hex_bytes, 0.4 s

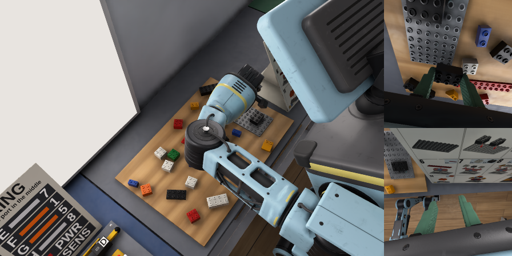R 339 804 790, 0 100 0, 47 0 88, 41. L 79 950 712, -24 95 20, -65 -1 -76, 47. Base. Camera 1741, -5 83 55, 100 6 0

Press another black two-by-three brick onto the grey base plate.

8008008008008008009FC94A5EE81C7E3804796AAF800800800
